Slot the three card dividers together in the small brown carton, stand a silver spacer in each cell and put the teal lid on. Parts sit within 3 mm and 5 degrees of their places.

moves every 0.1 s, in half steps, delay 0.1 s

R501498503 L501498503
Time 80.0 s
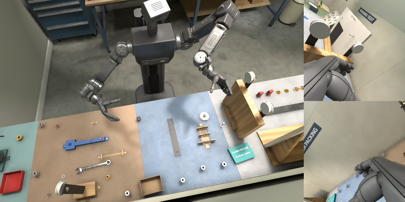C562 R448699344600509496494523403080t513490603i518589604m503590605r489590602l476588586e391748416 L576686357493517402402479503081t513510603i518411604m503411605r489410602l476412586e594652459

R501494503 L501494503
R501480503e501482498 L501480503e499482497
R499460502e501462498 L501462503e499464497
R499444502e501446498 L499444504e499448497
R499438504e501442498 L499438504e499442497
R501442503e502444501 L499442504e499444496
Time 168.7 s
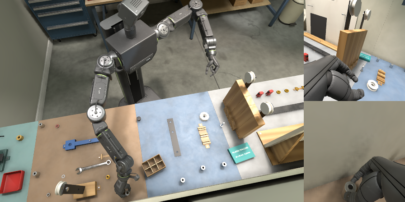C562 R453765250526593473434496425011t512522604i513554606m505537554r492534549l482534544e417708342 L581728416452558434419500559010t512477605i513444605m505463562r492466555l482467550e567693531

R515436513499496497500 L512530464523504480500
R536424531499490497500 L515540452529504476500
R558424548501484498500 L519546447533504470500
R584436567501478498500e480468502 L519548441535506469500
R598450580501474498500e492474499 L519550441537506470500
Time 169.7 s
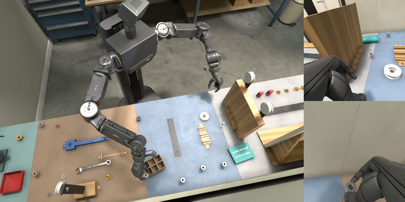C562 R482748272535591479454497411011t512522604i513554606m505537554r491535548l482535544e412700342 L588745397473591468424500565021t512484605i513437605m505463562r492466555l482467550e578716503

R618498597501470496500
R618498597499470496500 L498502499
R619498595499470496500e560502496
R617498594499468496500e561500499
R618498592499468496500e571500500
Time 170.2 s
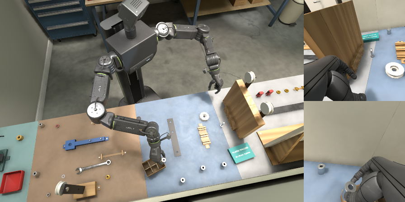C562 R506748291540591487474497403011t512522604i513554606m505537554r491535548l482535544e420701341 L589746396476593471424501565021t512484605i513437605m505463562r492466555l482467550e579717500

R617498594499468496500e575504503
R617498594499470496500e578506506
R617498594499470496500e583508510
R618498592499470496500e584508514
R618498592499468496500e591508518
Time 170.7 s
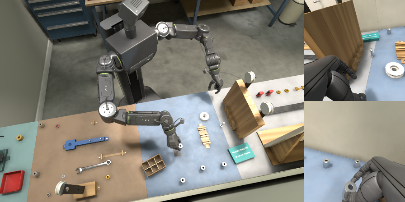C562 R530748310544590495495497400011t512522604i513554606m505537554r491535548l482535544e435701341 L589746396476593471424501565021t512484605i513437605m505463562r492466555l482467550e579717500

R616500591499468496500e591506523
R612502590499470496500e586508527
R604502583499472496500e583510531
R582502566499478497500e569510528
R558502548499484497500e552508523 L497498501
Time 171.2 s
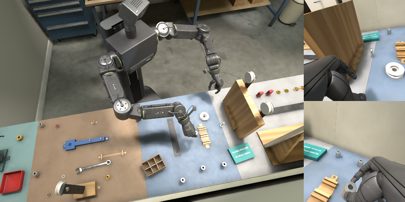C562 R554748327546589505516497401011t512522604i513554606m505537554r491535548l482535544e452702346 L589746396476593471424501565021t512484605i513437605m505463562r492466555l482467550e579717500

R533502529e533504515
R514500515501496498500
hold
hold
hold
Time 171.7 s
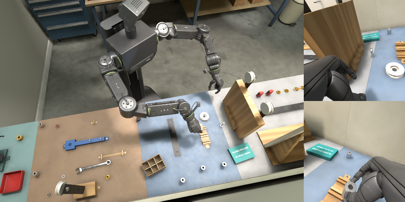C562 R560749332546588507521497402011t512522604i513554606m505537554r491535548l482535544e458703349 L589746396476593471424501565021t512484605i513437605m505463562r492466555l482467550e579717500

hold
hold
R494496498
hold
hold
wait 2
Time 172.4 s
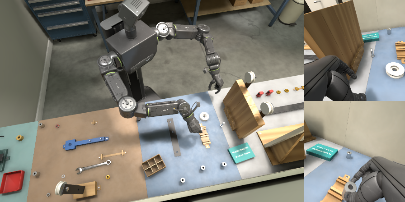C562 R560749332547588507521497402011t512522604i513554606m505537554r491535548l482535544e458703349 L589746396476593471424501565021t512484605i513437605m505463562r492466555l482467550e579717500

B501501497
B503502487
B507504472
B511507457
B514509445
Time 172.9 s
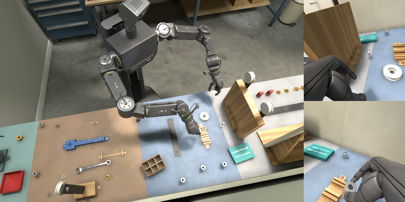C562 R556749328547588505517496402011t512522604i513554606m505537554r491535548l482535544e455703348 L588746391475593471426501568021t512484605i513437605m505463562r492466555l482467550e582717494

B517510436
B519510429
B519511426
B519511426
B518511429
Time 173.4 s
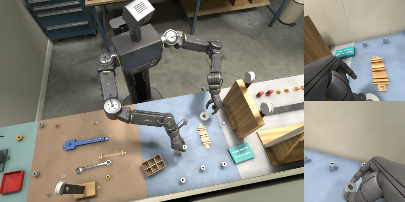C562 R531749303547588494494497400011t512522604i513554606m505537554r491535548l482535544e437703347 L576746357469593478444501583021t512484605i513437605m505463562r492466555l482467550e594717459

B517510435
B514508444
R497498503 B511506456
B508505470
B504503485
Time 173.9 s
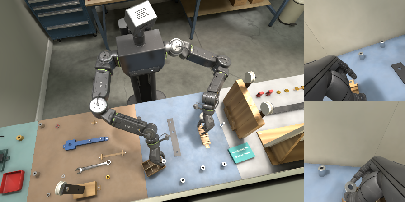C562 R502749287544588484472497404011t512522604i513554606m505537554r491535548l482535544e420703350 L558747329465593486464501593021t512484605i513437605m505463562r492466555l482467550e598717425

hold
hold
hold
hold
hold
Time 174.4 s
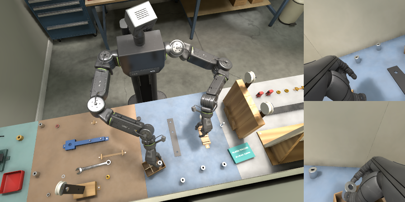C562 R498749286544588483469496405011t512522604i513554606m505537554r491535548l482535544e418703350 L556746326465593486467501594021t512484605i513437605m505463562r492466555l482467550e599717421

hold
hold
R499502504t502509498r500501500 L499500491
R501508504 L502504475
R503514505 L506512447
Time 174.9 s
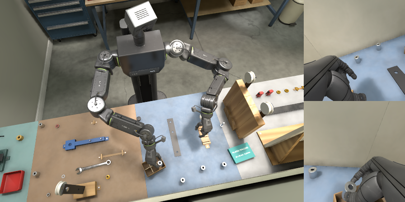C562 R498749285544588483469497405011t512522604i513554606m505537554r491535548l482535544e419703350 L556746326465593487467501594021t512484605i513437605m505463562r492466555l482467550e599717421

R505514506 L512520422
R503510505 L518524399
L518526384
L519528376
L519528376
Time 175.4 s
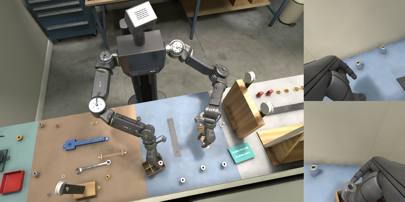C562 R499752286544588483469497405011t513522604i513554606m505537554r491536548l482535544e419704350 L559750310464592487467500594021t512484605i513437605m505463562r492466555l482467550e592721409

L519526382
L518524392
L512520416
L508516442499498497500
L504508468
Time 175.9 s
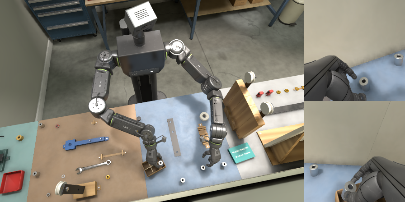C562 R499752286544588483469497405011t513522604i513554606m505537554r491536548l482535544e419704350 L563756287464592488467500594021t512484605i513437605m505463562r492466555l482467550e577722390

hold
hold
hold
Rt500508498
hold
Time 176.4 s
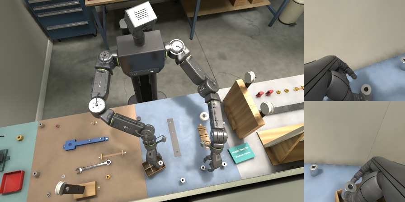C562 R499752286544588483469497405011t513522604i513554606m505537554r491536548l482535544e419704350 L563757282465593487467501594021t512484605i513437605m505463562r492466555l482467550e573721386

R497502501 L496506501
R497510501 L492518498
R496524499 L489530496
R496538499500498500500 L485540493
R496546499 L485540495
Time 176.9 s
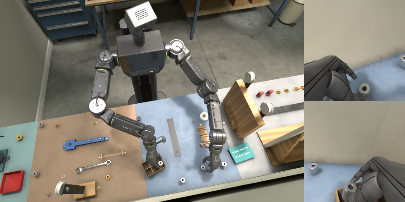C562 R499754286544588483469497405011t513522604i513554606m505537554r491536548l482535544e419705351 L562761281465593487466501594021t512484605i513437605m505463562r492466555l482467550e572722385

R497546501 L487532496
R499536502 L490520499
R499526502
R497516501
R497510501
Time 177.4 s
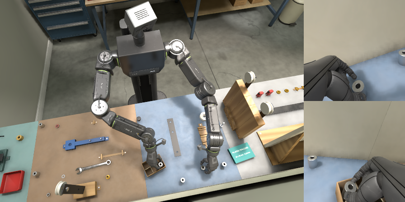C562 R499762285544588483470497405011t513522604i513554606m505537554r491536548l482535544e421710351 L561766280465593487466501594021t512484605i513437605m505463562r492466555l482467550e568724384

hold
R499502504
hold
R499498504
hold
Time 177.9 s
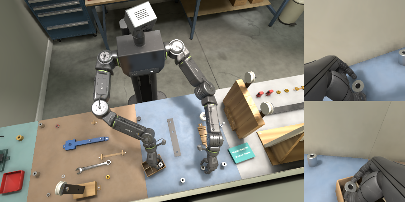C562 R499764285544588483470497405011t513522604i513554606m505537554r491536548l482535544e421711351 L561766280465593487466501594021t512484605i513437605m505463562r492466555l482467550e568724384

hold
hold
hold
L498496506
hold
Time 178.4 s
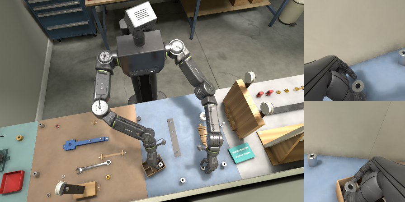C562 R499764285544588483470497405011t513522604i513554606m505537554r491536548l482535544e421711351 L561766280465593487466501594021t512484605i513437605m505463562r492466555l482467550e568724384

hold
hold
hold
Rt500504499i501496499 Lt500494500i500505500
Rt500499500i500499500
Ri500501500 Lt500494500i500505500
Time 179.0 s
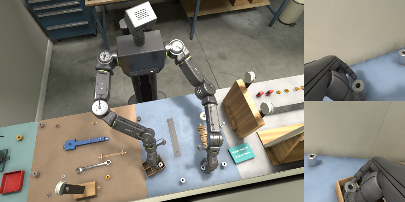C562 R499764285544588483470497405011t512521604i513554606m505537554r491536548l482535544e421711351 L561766280465593487466501594017t512481605i513439606m505463562r492466555l482467550e569724384

Rt500499500i500502500 Lt500495500i500506500
Rt500498500i500503500 Lt500501500i500505500
Rt500499500i500504500m500499503r500500501l500499501 Lt500501500i500506500
Rm500498504r500497503l500499505 Lt500495499i500504499
Rt500501500m500500505 Lt501489498i501506498m500500497r500500498l500500498
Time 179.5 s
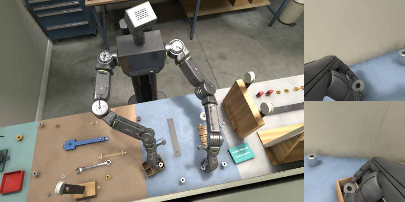C562 R499763285544588483470497405014t512520604i513557606m505536556r491536549l482534544e421711351 L561766280465593487466501594013t512480605i513445606m505463562r492466555l482467550e569724384

Rr500498503 Lt501489497l501500498
Rm500501503 Lt501489497i501508498r500500497
Ri499502500 Lt501491498m500500497l501500498
R497494501m500500501r500501501 Lr500500498
R499490502e503488499 Lm500500497r500500498l500500498
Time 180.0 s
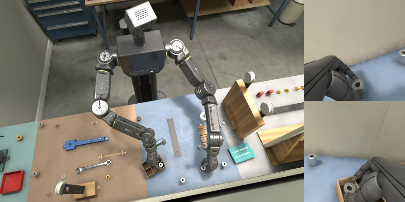C562 R499763285544588483470497405014t513521604i513558606m506536561r492533552l482534549e421711351 L561766280465593487466501594010t513476604i513444606m506463559r492466552l483467547e569724384

R499482502 Le497492495
R499478502r500500501 Lm500500497r500500498l500500498
R497472501r500500501
R497474501i500499500m500500501r500500502l500499501
R497478501 Lt500491498m500499499r499499499l500499499
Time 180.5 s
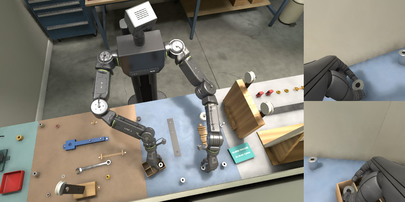C562 R499760285544588483470497405015t512520604i512559606m506536561r492534554l482534549e421708351 L561766280465593487466501594010t513477605i513445606m506463555r492466550l482467545e569723384

R497486501
Rm500500501l501500501
hold
R499496504 Lr500499499l500499500
hold
hold
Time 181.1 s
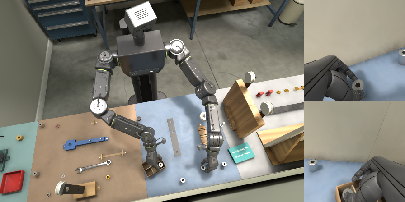C562 R499758285544588483470497405014t512520604i512559606m506536562r492534555l482533550e420707351 L561766280465593487466501594011t512477605i513445606m506462554r491465549l482466544e569723384

R492488504 L497488503
R481478508 L497476503
R452470518499498502500 L491452503500502500500
R422472528500496506500 L477428505500506500500
R389480538501494509500 L451414508500514500500
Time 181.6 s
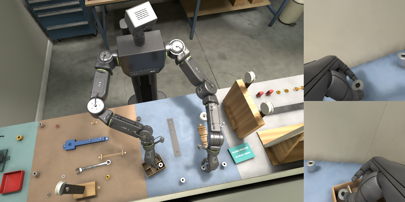C562 R495754287543589483471496405014t512520604i512559606m506536562r492534555l482533550e417706351 L560762280465593487467500594011t512477605i512445606m506462554r491465548l482465544e570722384

R370490545501492509500e378480528 L423414511499520502500
R360496550501492511500 L395432515499528502500
R356502551501490511500 L373454516501532504500
R355502552503490511500 L360474518501538504500e467498479
R355502552503490511500 L352488518501538504500e457500476
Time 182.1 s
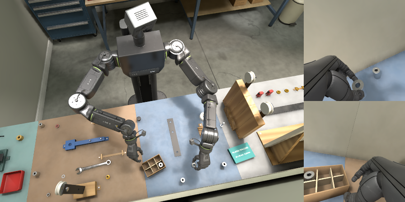C562 R469753295538591485476494403014t512520604i512559606m506536562r492534555l482533550e393702357 L542749282462592493482500598011t512477605i512445606m506462554r491465548l482465544e570719383

R355502552503492511500 L349496519501540504500
R355504552503492511500 L349498519501540504500
R356504551503492511500 L349500519501540504500
R356504551503492511500 L352502518498540506500
R358502551501490511500e414488605 L355510519498538506500
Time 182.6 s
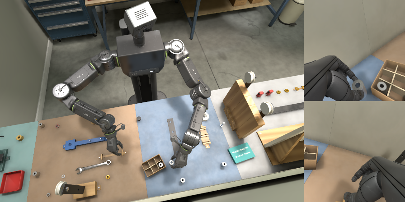C562 R440754305532594488482494402014t512520604i512559606m506536562r492534555l482533550e369700373 L512748286459591505510499600011t512477605i512445606m506462554r491465548l482465544e560720378

R358502551501490511500 L368516519499536504500
R360500552501492511500 L395518515501528504500
R360500552503492511500 L423516511501520503500
R360500552502492513500 L458510508499512502500
R360500552500492513500 L481504507
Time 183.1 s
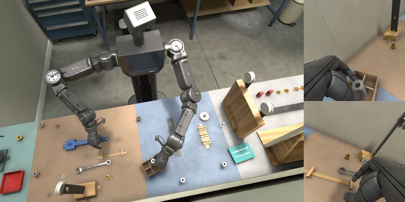C562 R411755315526596491489494401014t512520604i512559606m506536562r492534555l482533550e353699396 L489751289459590513531500595011t512477605i512445606m506462554r491465548l482465544e546721373

R360500552500492513500
R360500552501492511500
R360500552501492511500
R360500552501492511500e494504586
R360498552500490513500e497508581
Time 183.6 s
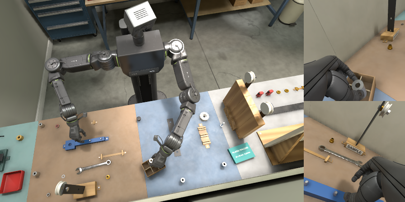C562 R382755325519598492495493400014t512520604i512559606m506536562r492534555l482533550e347700419 L487752289459590514532501595011t512477605i512445606m506462554r491465548l482465544e545722373

R360498552502490513500 Lt502491498
R360498552502490513500
R360498552500492513500
R360498552500492513500
R360498552500492513500e504514528
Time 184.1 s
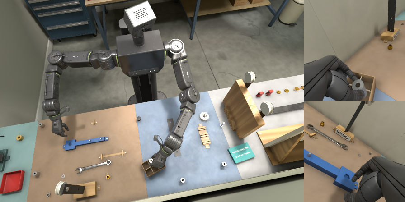C562 R353755335511599494501494400014t512520604i512559606m506536562r492534555l482533550e347701433 L487752289459590513532501595011t512477605i512445606m506462554r491465548l482465544e545722373

R360500550500492513500e503516518
R360502550501490511500e501520503
R360502552501490511500e500518494
R362504552500490513500
R364506551502492513500
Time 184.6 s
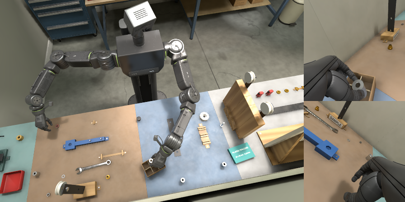C562 R324756344505600495508494400014t512520604i512559606m506536562r492534555l482533550e348704437 L487752289459590513532501595011t512477605i512445606m506462554r491465548l482465544e545722373

R369506548502492513500
R393506539501494511500
R421504531501496509500
R454500519500498506500
hold
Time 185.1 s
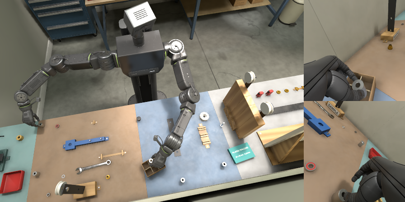C562 R301757353499600495513496401014t512520604i512559606m506536562r492534555l482533550e347706431 L487752289459590513532501595011t512477605i512445606m506462554r491465548l482465544e545722372

hold
hold
L501498503
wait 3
R506498502 L504498501
L506498502
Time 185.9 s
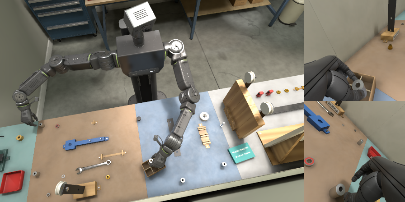C562 R299757353497600495513496401014t512520604i512559606m506536562r492534555l482533550e347705429 L487752289459590513532501595011t512477605i512445606m506462554r491465548l482465544e545722372

R506498502
hold
hold
hold
R505508504t500496500i500504500 L501506503
